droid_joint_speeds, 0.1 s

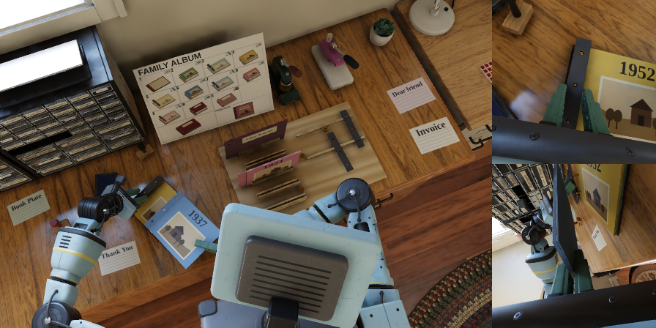R joints 121 12 -112 126 -13 -53 17, 400 158 120, 45 87 -21, -19 -14 -97, 4. L joints 113 63 -87 89 -75 53 -37, 610 328 45, 33 -47 -82, -82 -57 0, 23. Torso joints 301. Base. Camera 178 62 1435, 32 -7 -95, -21 -98 0

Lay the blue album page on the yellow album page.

[0.00, 0.00, 0.00, 0.00, 0.00, 0.00, 0.00, 1.00, -0.12, -0.01, -0.01, -0.03, -0.01, -0.11, -0.07, 0.84, 0.000, 0.000, 0.000, 0.00]
